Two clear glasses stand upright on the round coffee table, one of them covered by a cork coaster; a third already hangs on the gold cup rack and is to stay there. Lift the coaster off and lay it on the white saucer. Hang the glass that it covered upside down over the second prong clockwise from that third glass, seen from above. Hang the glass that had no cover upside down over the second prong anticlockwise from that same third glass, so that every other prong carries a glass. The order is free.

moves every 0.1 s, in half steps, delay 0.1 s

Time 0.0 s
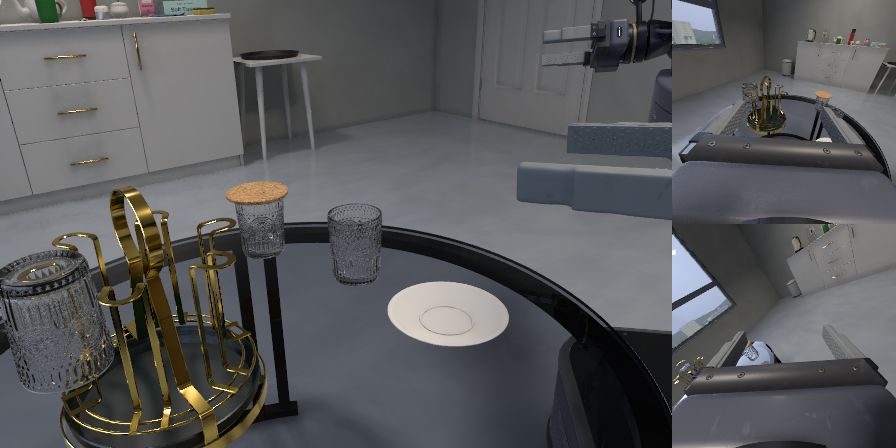C523 R593527508406507533533542585110e661454524 L531525333417507556556503583110e582444290

hold
R500502500 L500504500
R500512500e500512500 L500512500e500514500
R500526500e499526498 L502524499e501524502
R502536499e499536498 L502536499e501536502
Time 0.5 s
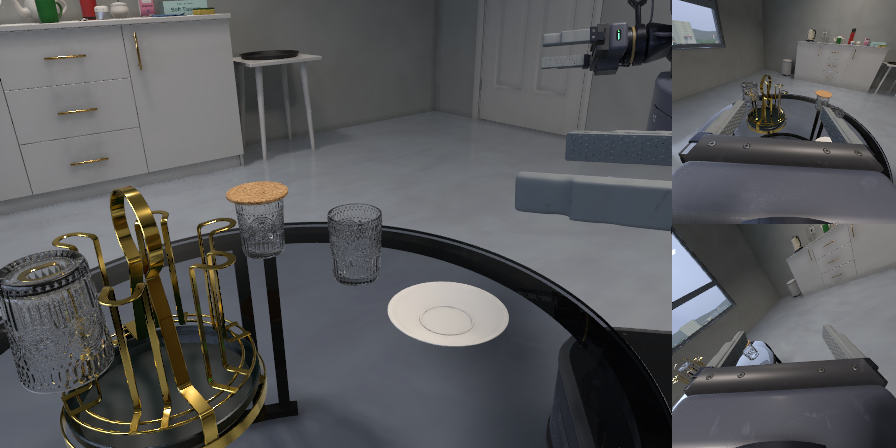C523 R593531508406507533533542585110e661457524 L531530333417507556556503583110e582447290

R502546499e501548502 L500546500e499548496
R500552500e502556506 L500552500e495554493
R500546500e501550504 L500546500e497548497
R500540500e500542500 L500540500e500542500
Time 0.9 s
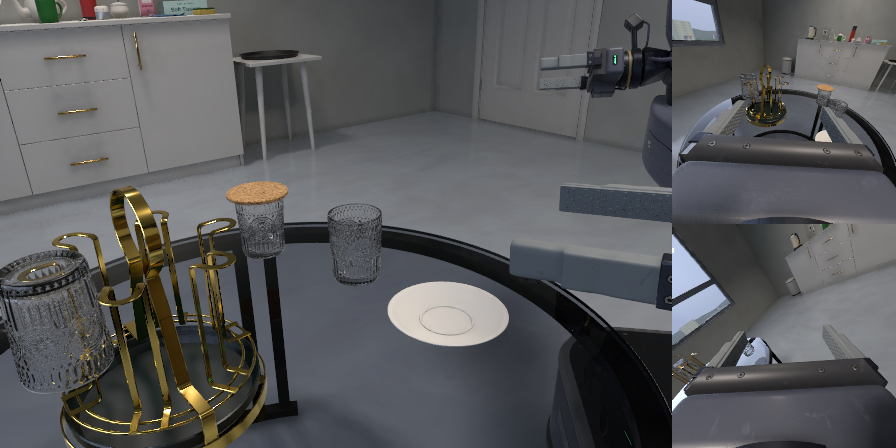C523 R593540508406507533533542585110e661468525 L531539333417507556556503583110e582458289

R500540500e500540500 L502540499e500540500
R500540500e500540500 L502540499e500540500
R502538499e500540500 L500540500e500540500
R502536499e499536498 L500538500e501538502
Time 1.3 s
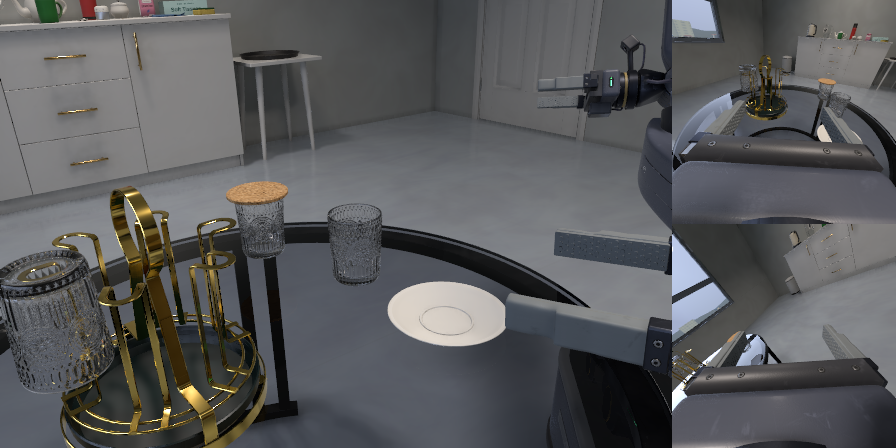C523 R593549508406507533533542585110e661477525 L531548333417507556556503583110e582467289

R500540500e500540500 L500538500e500540500
R500538500e500538500 L500536500e501536502
R500536500e499536498 L500536500e501538502
R502538499e499538498 L502538499e500540500
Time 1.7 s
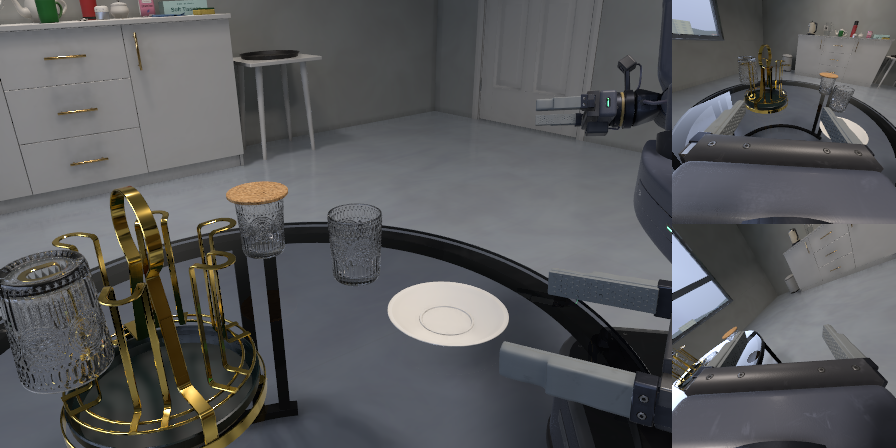C523 R593558508406507533533542585110e661486525 L531557333417507556556503583110e582475289

R502542499e500542500 L502540499e500542500
R500538500e499538498 L500538500e503538501
R500528500e497524493 L500528500e505528507
R500516500e498514494 L502518499e504518505
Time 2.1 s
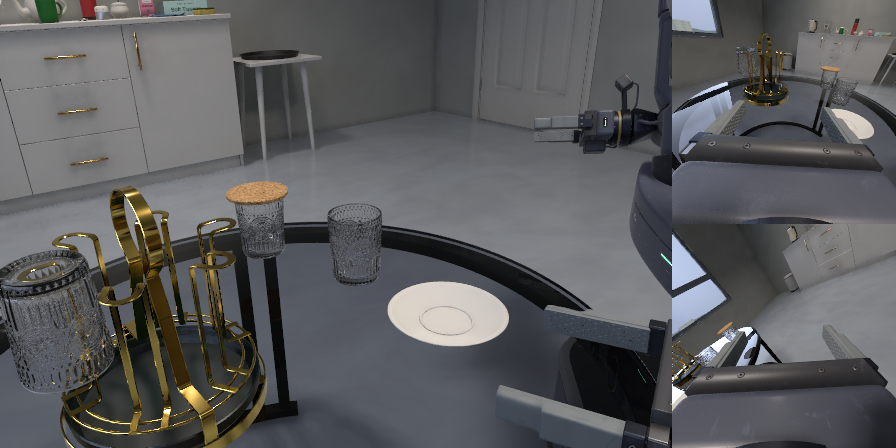C523 R593566508406507533533542585110e661493525 L531565333417507556556503583110e582483289

hold
L501500502
hold
hold
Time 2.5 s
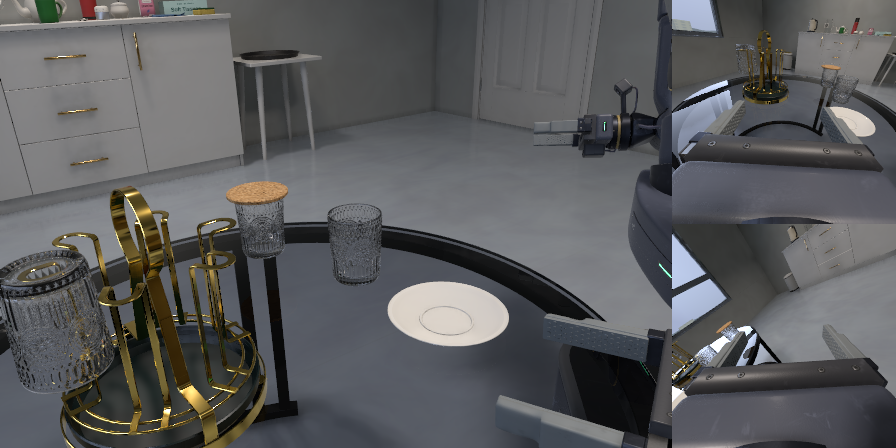C523 R593566508406507533533542585110e661494524 L531565333417507556556503583110e582484290

hold
R492500497499498498500
R479500491500496496500
R458498482503490492500
R438496475504484488500
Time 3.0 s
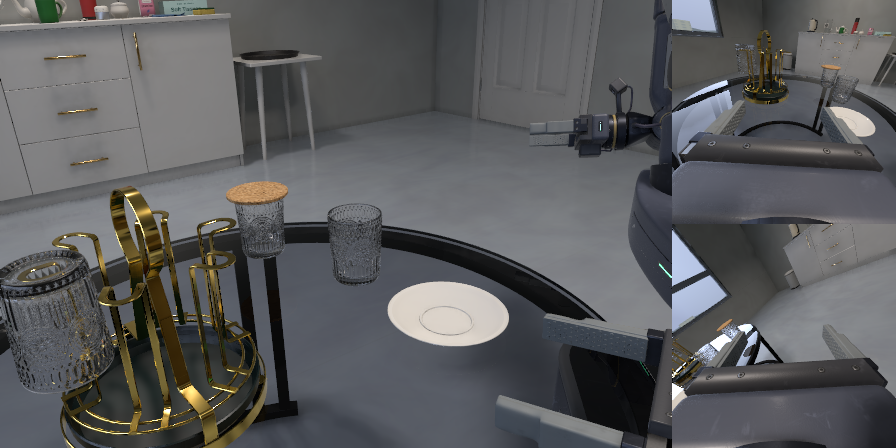C523 R586566505404511528530539587110e657492525 L531565333417507556556503583110e582484290

R418494466505480485500
R406494460506478483500
R399494457507474480500
R402494460508474482500
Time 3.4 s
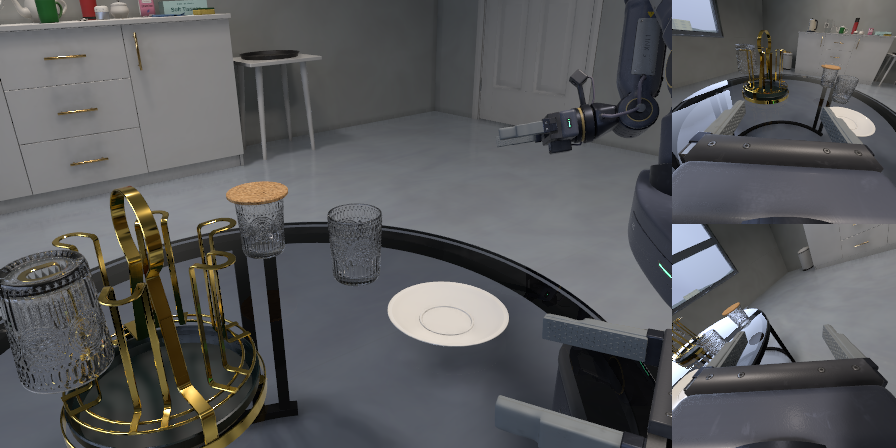C523 R568565498403521513520533592110e641483522 L531565333417507556556503583110e582484290

R399494458510474481500
R401494458510474481500
R402494460510474483500
R402492460510472483500e458478471
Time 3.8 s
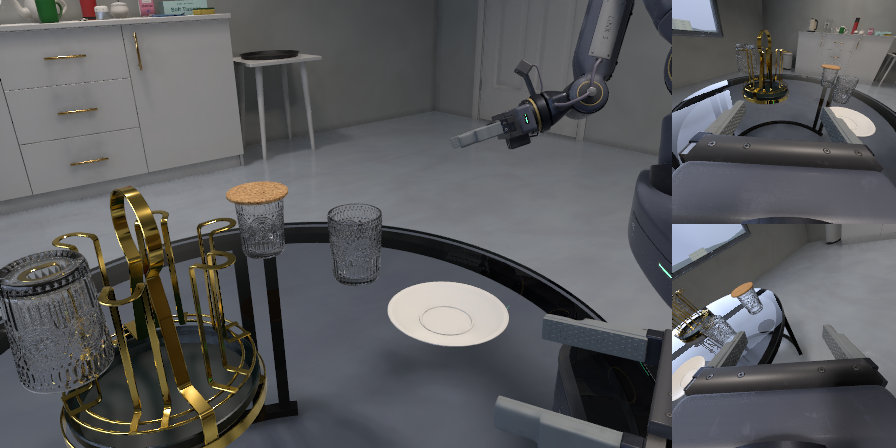C523 R542564488407536494503523597110e626474515 L531566333417507556556503583110e582484290

R405492461510472483500
R405492461511474485500
R400492460513472484500
R405494461514472486500
